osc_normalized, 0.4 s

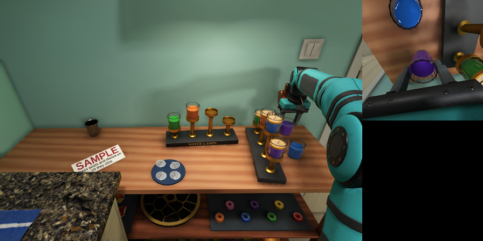R 795 -291 100, 9 -1 -100, 8 100 0, 58. Base. Camera 46 242 609, 85 -5 -53, -8 -100 -2

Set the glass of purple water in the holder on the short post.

[-0.051, 0.143, 0.507, 0.002, 0.001, 0.014, 0.02, 0.000, 0.000, 0.000]
